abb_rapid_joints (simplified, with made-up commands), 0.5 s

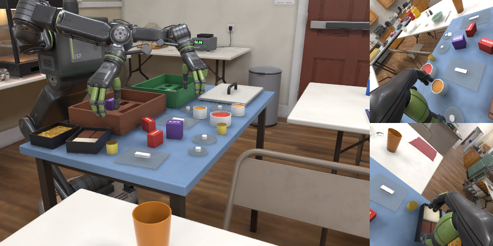R joints 113 26 -126 70 -95 91 -65, 598 -296 115, -2 0 -100, 22 -98 -1, 56, tips 15 11 124, 24 82 125, 6 82 125, -10 41 66, -21 39 59. L joints 86 30 -80 82 -114 66 -147, 614 95 103, 0 1 -100, -93 36 0, 81, tips 15 2 125, 24 -95 125, 7 -95 125, -10 -40 66, -22 -39 59. Torso joints 319. Base. Camera 1377 -911 417, -59 74 -34, 78 62 -1
T_ROB_R: MoveAbsJ [112.7,25.8,-125.8,70.0,-94.7,90.5,-64.8], v10, fine, tool0;
T_ROB_R: g_MoveTo 55.7;
T_ROB_R: Set_thumb [14.5,11.5,124.0];
T_ROB_R: Set_index [23.7,82.4,125.2];
T_ROB_R: Set_middle [6.4,81.9,125.0];
T_ROB_R: Set_ring [-10.1,40.6,65.7];
T_ROB_R: Set_little [-21.1,39.2,59.4];
T_ROB_L: MoveAbsJ [86.2,30.0,-79.7,82.5,-114.4,66.4,-146.5], v10, fine, tool0;
T_ROB_L: g_MoveTo 81.4;
T_ROB_L: Set_thumb [15.2,1.6,124.5];
T_ROB_L: Set_index [24.0,-94.9,125.4];
T_ROB_L: Set_middle [6.6,-94.6,125.5];
T_ROB_L: Set_ring [-10.0,-40.3,65.8];
T_ROB_L: Set_little [-21.6,-39.1,59.3];
Set_torso [319.5];
Set_base [0.0,0.0,0.0];

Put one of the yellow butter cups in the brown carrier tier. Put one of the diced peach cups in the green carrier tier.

T_ROB_R: MoveAbsJ [101.1,22.6,-123.5,51.4,-100.4,83.4,-73.6], v200, fine, tool0;
T_ROB_R: g_MoveTo 55.5;
T_ROB_R: Set_thumb [14.5,11.7,124.0];
T_ROB_R: Set_index [23.7,82.1,125.1];
T_ROB_R: Set_middle [6.4,82.3,125.0];
T_ROB_R: Set_little [-20.8,39.3,59.6];
T_ROB_L: MoveAbsJ [83.5,20.9,-81.3,66.2,-117.3,60.4,-148.8], v150, fine, tool0;
T_ROB_L: g_MoveTo 81.6;
T_ROB_L: Set_thumb [15.4,2.2,124.5];
T_ROB_L: Set_index [24.0,-94.6,125.3];
T_ROB_L: Set_middle [6.6,-94.4,125.5];
T_ROB_L: Set_ring [-10.1,-40.4,65.8];
T_ROB_L: Set_little [-21.4,-39.3,59.4];
Set_torso [320.5];
Set_base [0.0,-0.1,0.0];
